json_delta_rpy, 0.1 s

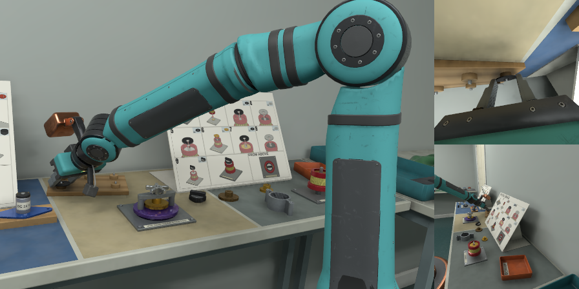R 666 413 33, 69 33 -64, -43 90 0, 40. Camera -346 477 376, 88 -42 -22, -41 -91 10

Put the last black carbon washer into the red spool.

{"arm": {"position": {"x": 0.1, "y": 0.0, "z": 4.0}, "grip": 0.01}}
